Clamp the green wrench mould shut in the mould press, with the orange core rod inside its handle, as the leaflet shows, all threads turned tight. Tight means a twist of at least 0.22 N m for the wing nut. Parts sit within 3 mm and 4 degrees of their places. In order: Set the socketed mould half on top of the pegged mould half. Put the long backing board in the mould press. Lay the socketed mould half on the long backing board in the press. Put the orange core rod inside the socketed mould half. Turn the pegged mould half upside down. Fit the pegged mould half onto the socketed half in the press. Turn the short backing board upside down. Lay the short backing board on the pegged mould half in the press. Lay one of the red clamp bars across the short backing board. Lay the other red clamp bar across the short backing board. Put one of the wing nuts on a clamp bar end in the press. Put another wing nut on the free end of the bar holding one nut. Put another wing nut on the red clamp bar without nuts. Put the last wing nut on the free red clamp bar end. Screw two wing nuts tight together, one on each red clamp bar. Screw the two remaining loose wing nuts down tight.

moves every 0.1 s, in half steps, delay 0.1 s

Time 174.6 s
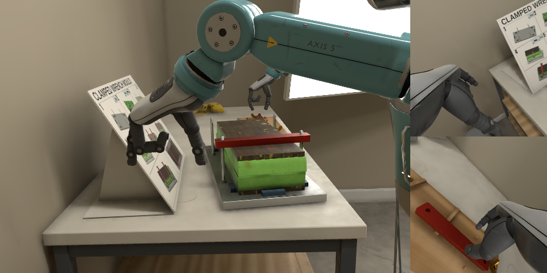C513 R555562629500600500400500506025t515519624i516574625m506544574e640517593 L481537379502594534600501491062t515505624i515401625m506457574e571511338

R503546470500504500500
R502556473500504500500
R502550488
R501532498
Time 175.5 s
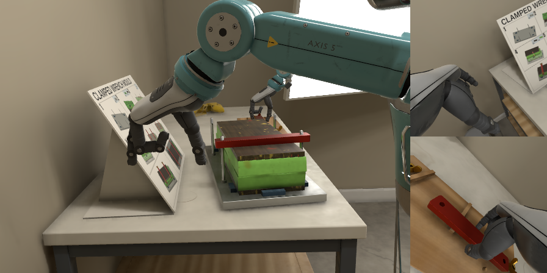C513 R555574624500600500400500508023t515520624i516573625m506544574e643519593 L481537379502594534600502491062t515505624i515401625m506457574e571511338

Rt500504500i500495500
Rt500504500i500495500
Rt500504500i500495500
Rt500504500i499500500
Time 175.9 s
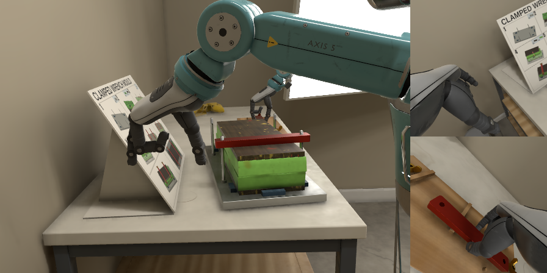C513 R555574624500600500400500508016t515525624i516568626m506544574e643519593 L481537379502594534600501491062t515505624i515401625m506457574e571511338

Rt500505499i500493498
Rt501518495i502480494m500500497
Rt503529489i505469488
R500498500t503533486i506466485m500500497
R500488500t503534486i506466485m500500497
R501474498m500500497
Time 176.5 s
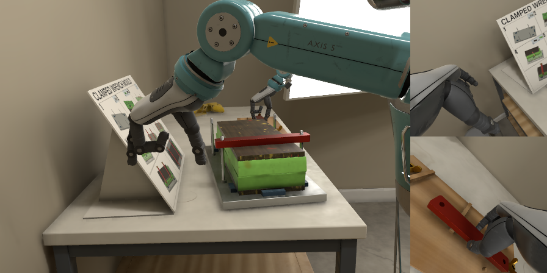C513 R555573624500600500400500508012t515528624i516566625m507544571e643519593 L481537380502594534600501491062t515505624i515401625m506457574e571511338

R499460498m500500497
R497452491500496500500t504533486m500500497
R490458465500484500500
R482466436500472500500t505533486m500500497
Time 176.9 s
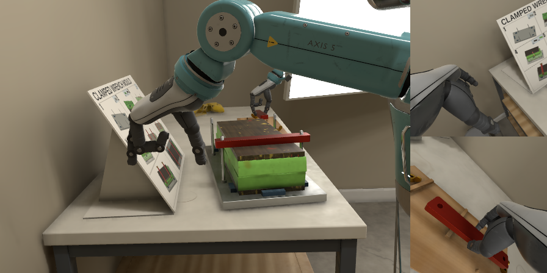C513 R555565623500600500400500506012t514528624i516566625m507544568e644518593 L481537380502594534600502491062t515505624i515401625m506457574e571511338

R478472422500466500500
R479474418500464500500m500500497
R478474416498464499500
R477474418498464499500
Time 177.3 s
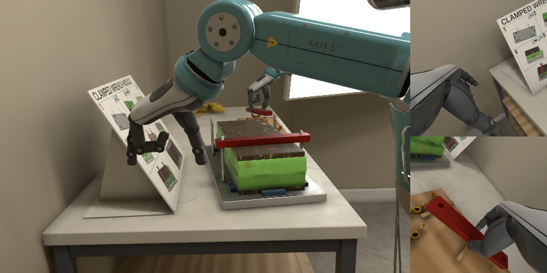C513 R550560606500600500402500481012t515528624i516566625m507544565e642517593 L481537379502594534600501491062t515505624i515401625m506457574e571511338

R477474418500462500500m500501499e475492499
R479474418500462500500
R479474418498464499500
R477476418498464499500
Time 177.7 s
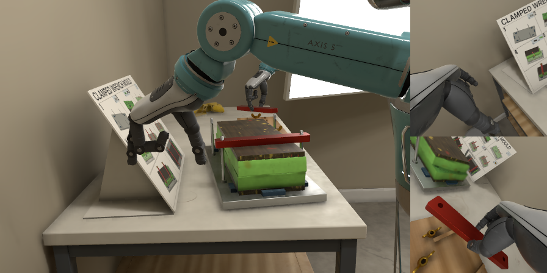C513 R545554588500600501411500454012t515528624i516566625m507545563e636516593 L481537379502594534600502491062t515505624i515401625m506457574e571511338

R478474416500464500500
R479474418500464500500
R479474418498464499500
R477476418500464500500e448490486
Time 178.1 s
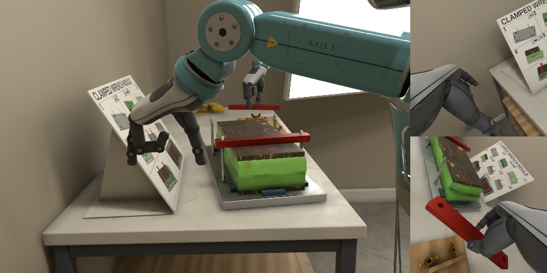C513 R541549570500600500427500432012t515528624i516566625m507545563e627515592 L481537379502594534600501491062t515505624i515401625m506457574e571511338

R477474418500464500500e445488483
R477474418500464500500e439490479
R477476418498464499500e439492475
R477474418498464499500e436490470
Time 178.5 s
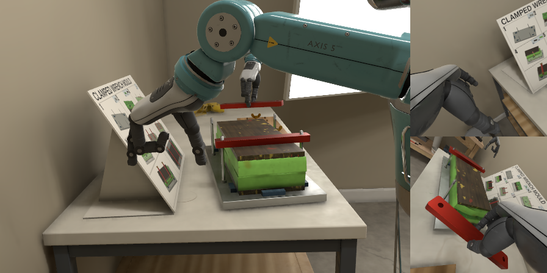C513 R536544552500600501448501415012t515528624i516566625m507545563e614513588 L481537379502594534600501491062t515505624i515401625m506457574e571511338

R479472418499464502500t506533486e435488465
R479476418499464502500e436488462
R477476418500464500500
R477476418500464500500
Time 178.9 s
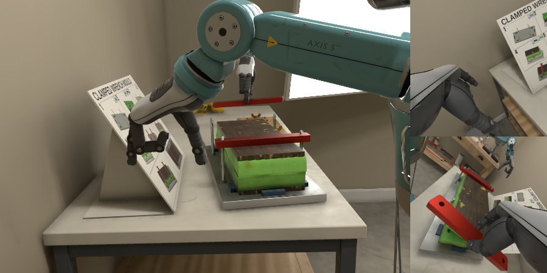C513 R531539534500600500473500404012t516528624i516566625m507545563e600511581 L481537379502594534600502491062t515505624i515401625m506457574e571511338

R478474416500464500500
R480474421500466500500
R483478432500470500500
R487484448500478500500
